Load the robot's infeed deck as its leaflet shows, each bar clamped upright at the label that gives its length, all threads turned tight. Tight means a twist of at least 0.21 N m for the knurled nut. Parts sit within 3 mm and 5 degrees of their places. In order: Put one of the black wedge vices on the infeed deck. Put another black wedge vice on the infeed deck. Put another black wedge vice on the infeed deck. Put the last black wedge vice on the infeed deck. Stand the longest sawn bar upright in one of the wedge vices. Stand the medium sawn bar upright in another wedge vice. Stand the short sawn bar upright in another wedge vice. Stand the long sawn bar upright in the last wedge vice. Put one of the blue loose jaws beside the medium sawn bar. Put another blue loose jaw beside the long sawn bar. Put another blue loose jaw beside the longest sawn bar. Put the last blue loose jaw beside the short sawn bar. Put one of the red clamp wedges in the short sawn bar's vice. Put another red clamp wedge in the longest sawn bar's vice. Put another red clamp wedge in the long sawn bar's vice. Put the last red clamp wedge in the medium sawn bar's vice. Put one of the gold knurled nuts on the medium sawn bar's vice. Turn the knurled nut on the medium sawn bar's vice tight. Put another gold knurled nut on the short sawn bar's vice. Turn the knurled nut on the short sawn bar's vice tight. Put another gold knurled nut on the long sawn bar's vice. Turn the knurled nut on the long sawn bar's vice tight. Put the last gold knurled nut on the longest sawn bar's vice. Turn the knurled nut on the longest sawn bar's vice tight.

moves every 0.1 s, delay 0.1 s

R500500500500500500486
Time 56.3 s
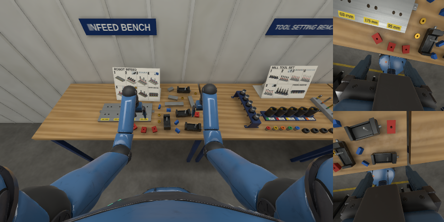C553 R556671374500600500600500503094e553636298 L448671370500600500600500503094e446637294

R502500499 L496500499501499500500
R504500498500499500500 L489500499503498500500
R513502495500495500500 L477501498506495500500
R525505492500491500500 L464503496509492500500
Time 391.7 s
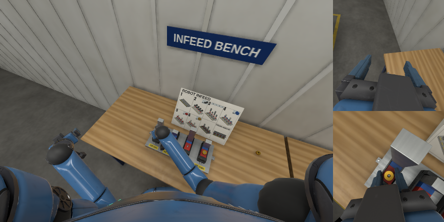C553 R482691351477587544589500545035e541651261 L367646321443560557568495573094e448652239

R499500499500471500500
R500499500500493500500
R501500501500516500500
R501500501500532499500
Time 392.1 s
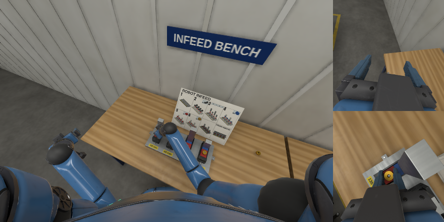C553 R482691351466587537575501567027e543651262 L367646321443560557568495573094e448652239

R502500501500542499500
R502500500499546500500
R502500500499548501500
R502501499500550501500
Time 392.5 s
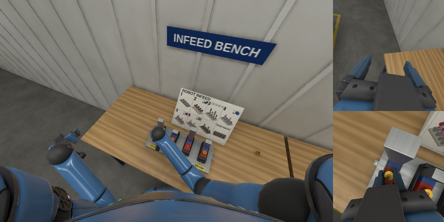C553 R483691351496587549600500509027e539650262 L367646321443560557568495573094e448652239

R502501499500553500500
R502501498500555500500
R501501498500555501500
R501501498500555501500
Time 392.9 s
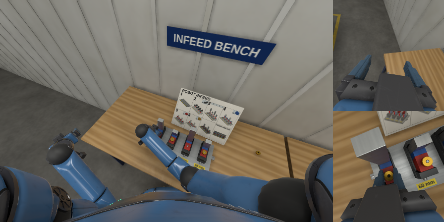C553 R484691351533586538575499434027e524644273 L367646321443560557568495573094e448652239

R500501497500555501500
R499500498500551501510
R499500498500540501508
R499500499500526500500
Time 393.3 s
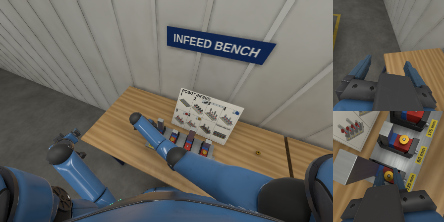C553 R484691350550587503507499400027e510630289 L367646321443560557568495573094e448652239

R499500500500513500500
R499499500
hold
hold
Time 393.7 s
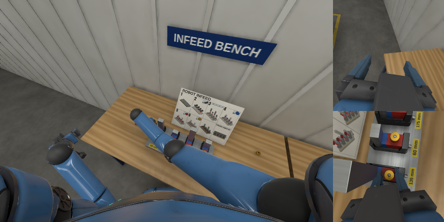C553 R484691350550586494490499401035e508625295 L367646321443560557568495573094e448652239

hold
R500500500
hold
hold
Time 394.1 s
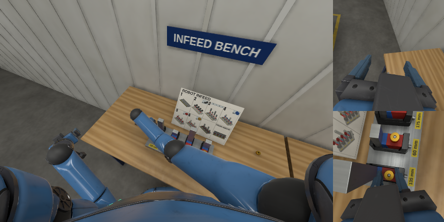C553 R484691350550587494490499401035e508625295 L367646321443560557568495573094e448652239

hold
R500500500500488500500
R500500501500475501500
R500500501500461501500
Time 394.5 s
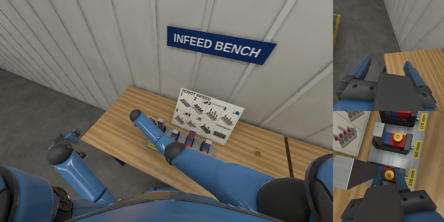C553 R484691350550587501503499400035e508626293 L367646321443560557568495573094e448652239

R500500502501451500500
R500500502501446500500
R499500502500445500500
R498500502500445500500
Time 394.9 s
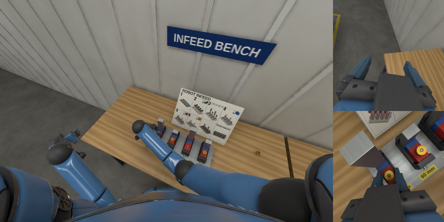C553 R484691351535587534569500428035e519640278 L367646321443560557568495573094e448652239

R498500502501445500500
R498500501501447500500
R497500500501449500500
R497500500501451500500
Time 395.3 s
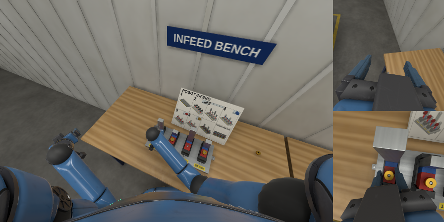C553 R483691351499587549600500501035e535649265 L367646321443560557568495573094e448652239

R498500500500453500500
R498500499500457500465
R499500499501465500500
R499500500501481500500
